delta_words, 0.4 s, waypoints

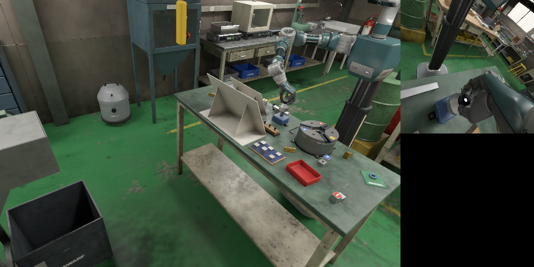R 563 650 1304, 1 100 1, 96 0 -30, 21, tips 19 27 124, 27 65 125, 2 61 125, -10 42 56, -22 42 51. Base. Camera 1618, 3 58 82, 100 -6 0

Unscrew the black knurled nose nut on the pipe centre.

R down 1 cw 25 open 13t496495501i498507500m502508500r500499506l500498505 B500500500
